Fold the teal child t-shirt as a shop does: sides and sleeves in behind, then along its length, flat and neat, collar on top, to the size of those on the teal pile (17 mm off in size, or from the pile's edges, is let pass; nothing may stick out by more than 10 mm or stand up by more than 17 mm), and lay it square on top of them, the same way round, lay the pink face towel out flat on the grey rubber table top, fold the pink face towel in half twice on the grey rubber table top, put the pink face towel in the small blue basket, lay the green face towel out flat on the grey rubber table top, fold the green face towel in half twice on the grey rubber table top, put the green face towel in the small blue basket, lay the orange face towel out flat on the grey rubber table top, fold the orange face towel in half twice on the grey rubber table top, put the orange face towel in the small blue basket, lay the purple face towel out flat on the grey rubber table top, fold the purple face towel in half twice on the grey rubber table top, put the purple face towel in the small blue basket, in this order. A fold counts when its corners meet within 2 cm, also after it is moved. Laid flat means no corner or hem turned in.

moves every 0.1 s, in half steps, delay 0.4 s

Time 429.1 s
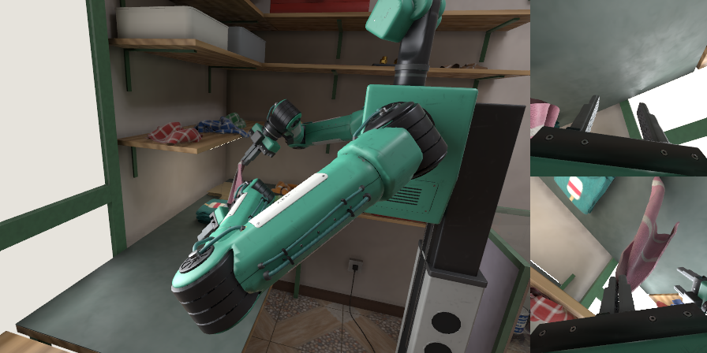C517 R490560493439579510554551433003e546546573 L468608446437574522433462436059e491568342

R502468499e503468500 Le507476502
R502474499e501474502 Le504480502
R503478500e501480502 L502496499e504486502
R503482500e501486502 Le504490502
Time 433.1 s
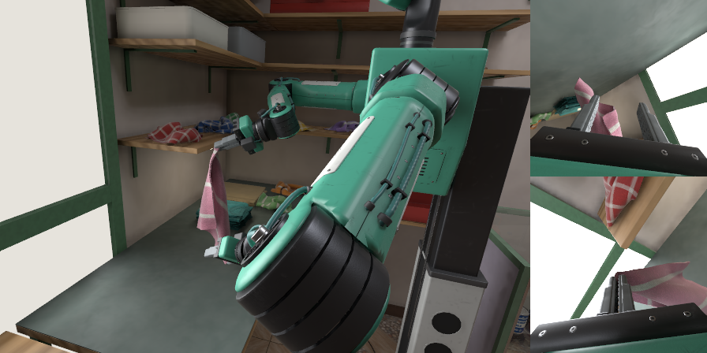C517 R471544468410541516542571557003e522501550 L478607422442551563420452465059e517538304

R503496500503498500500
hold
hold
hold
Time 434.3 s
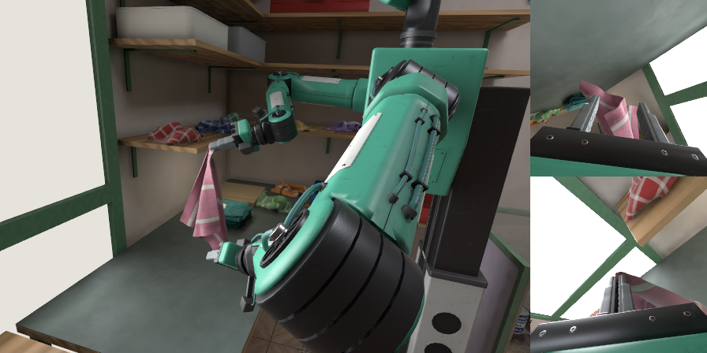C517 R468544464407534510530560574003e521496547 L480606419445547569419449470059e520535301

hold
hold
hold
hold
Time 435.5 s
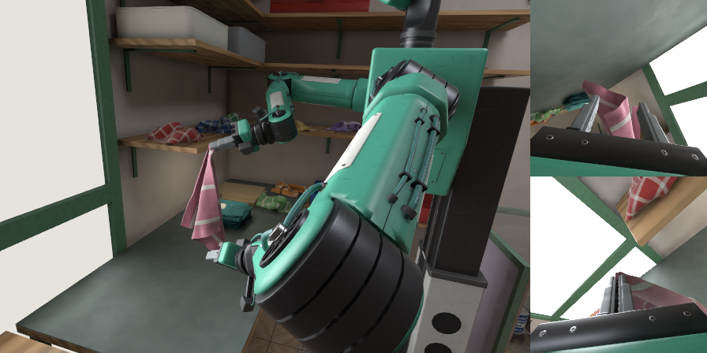C517 R468544464407534510530560574003e521496547 L480606419445547569419449470059e520535301

hold
hold
hold
hold
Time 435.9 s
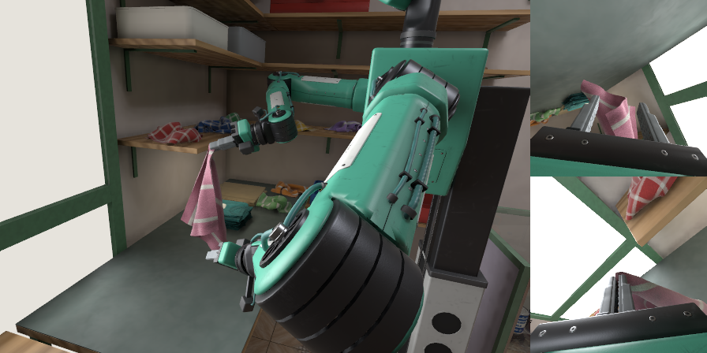C517 R468544464407534510530560574003e521496547 L480606419445547569419449470059e520535301

hold
hold
hold
hold
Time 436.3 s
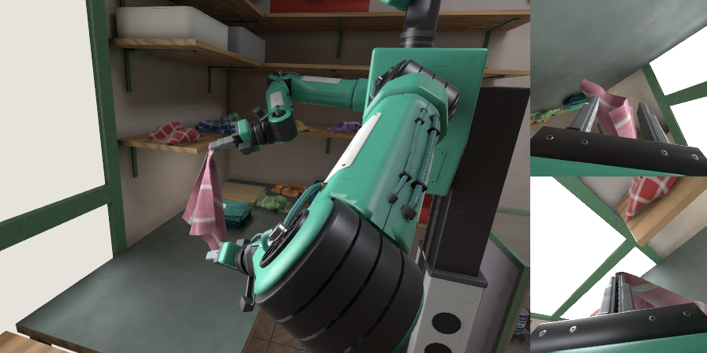C517 R468544464407534510530560574003e521496547 L480606419445547569419449470059e520535301

hold
hold
hold
hold
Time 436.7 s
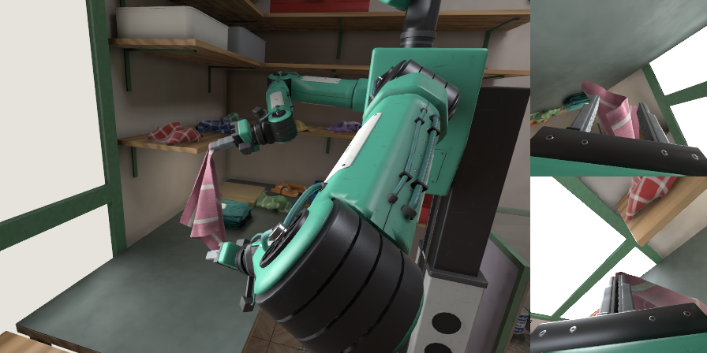C517 R468544464407534510530560574003e521496547 L480606419445547569419449470059e520535301

hold
hold
hold
hold
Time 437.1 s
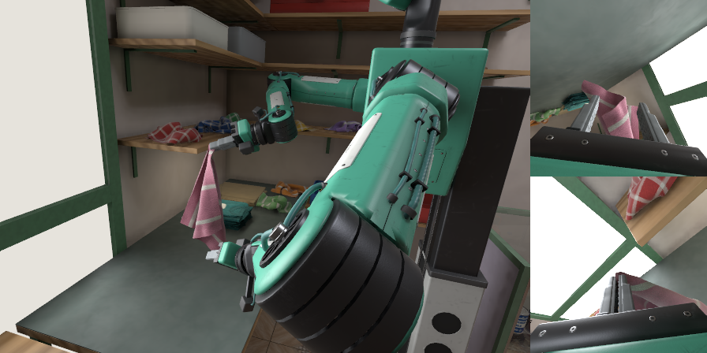C517 R468544464407534510530560574003e521496547 L480606419445547569419449470059e520535301

hold
hold
hold
hold
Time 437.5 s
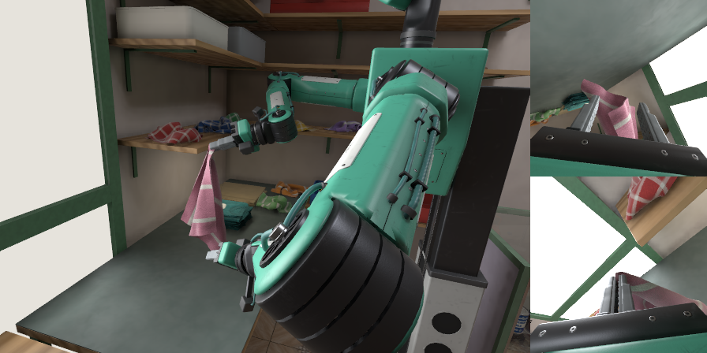C517 R468544464407534510530560574003e521496547 L480606419445547569419449470059e520535301

L506496508504494499500e493506508
L511492514509486498500
L514488522510478497500
L515488526512474496497
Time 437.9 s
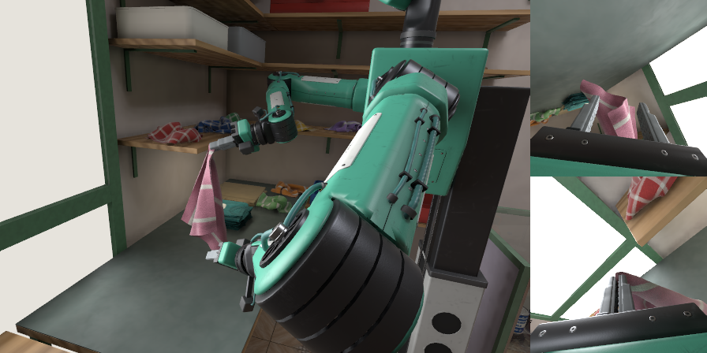C517 R468544464407534510530560574003e521496547 L480606419445547569419449470059e520535301

L515488529515472496500
L514488527515470496500
L514488527514470495500
L511488527514470495497
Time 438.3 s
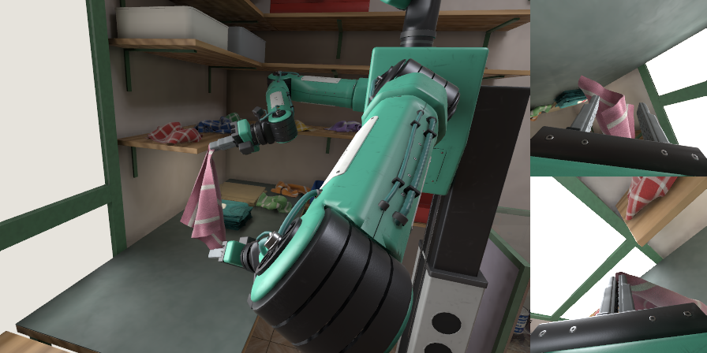C517 R468544464407534510530560574003e521496547 L482605421439544566422452460059e519539303

L511488527513472497500e498558542
L512488529513472497500
L509490528514470495500
L509490528514470495497
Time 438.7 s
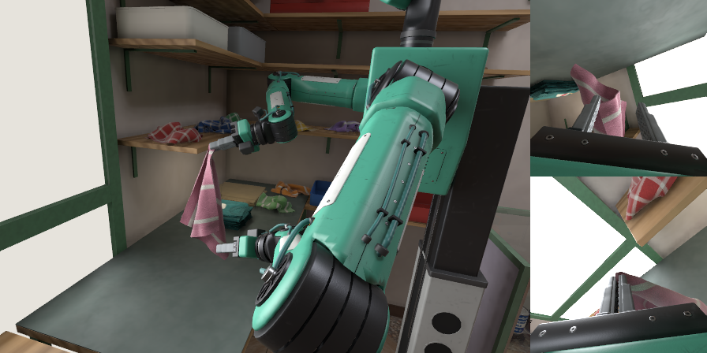C517 R468544464407534510531560574003e521496547 L484603426429541557430459441056e520551309

L511490530513472497500
L509490531514472499500
L506488534514470499500
L503488536513470500500e512556577
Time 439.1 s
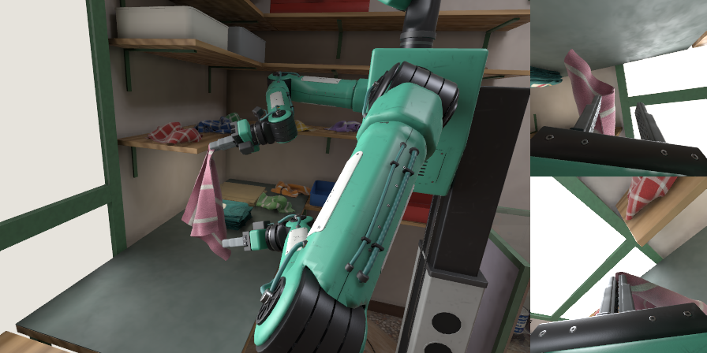C517 R468544464407534510530560574003e521497547 L486601432419538544444469424053e521564319

L499488541513470500500e510550584
L495488542513470500497e514548586
L492490539513470500500e514542583
L490492536514472502500
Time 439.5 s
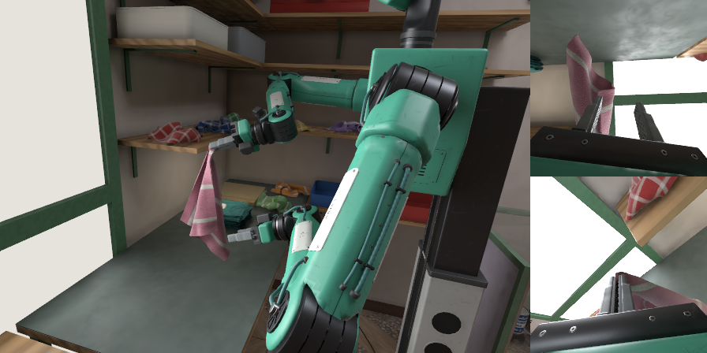C517 R468544464407534510530560574003e521496547 L487600438412536530461479410050e525578333

R503498500 L487492528514472502500
L485494519513472500500
L479498512510480500500
L475502507504490499500
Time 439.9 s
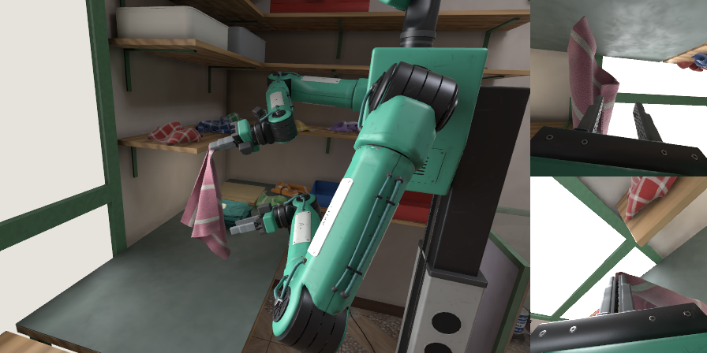C517 R468544464407534510531560574003e521496547 L486597448407534510486490402047e528588351

L470506503
L464510500e479492499
L459514496e477490493
L459518494e483490491
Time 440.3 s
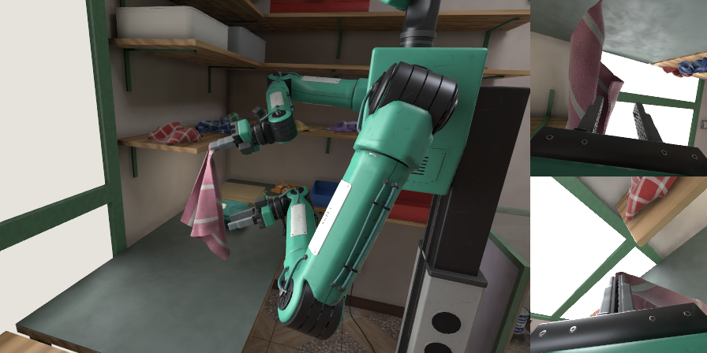C517 R468544464407534510530560574003e521496547 L482597453406534495505499400047e530593364

L467514493
L477510493
L489504496
hold
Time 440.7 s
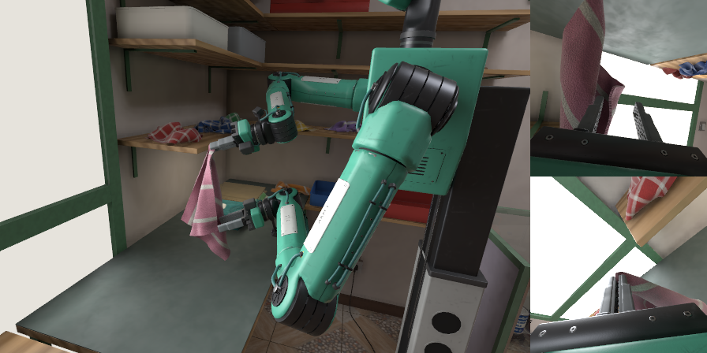C517 R468544464407534510530560574003e521497547 L473599453406534494506500400047e527592364

hold
hold
hold
hold
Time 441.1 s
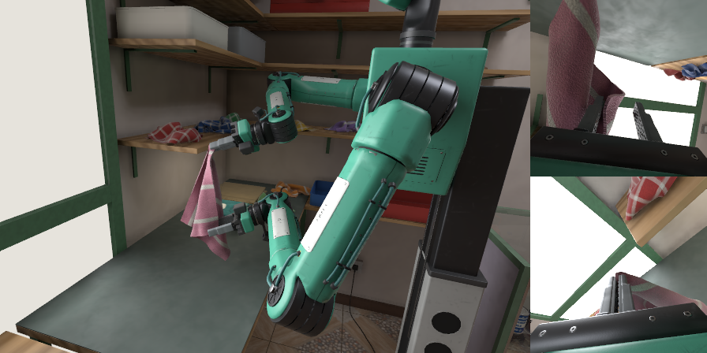C517 R468544464407534510530560574003e521496547 L467602452406534494506500400047e525590363

L509502505500500500487
L513504510500500500471
L513504510
L512504509
hold
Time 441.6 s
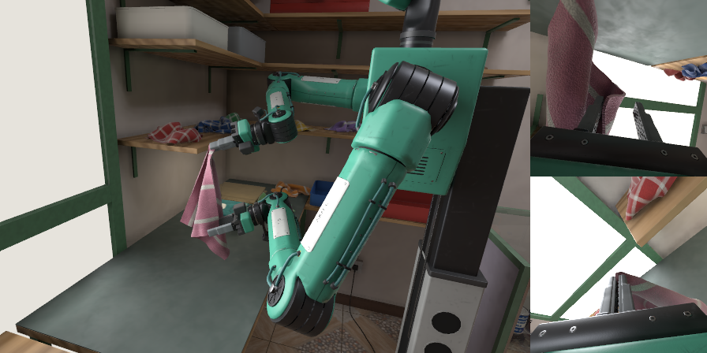C517 R468544464407534510530560574003e521496547 L468602452406534494506500400047e525590363

hold
L502498499501500502482
hold
L503498500500500500500
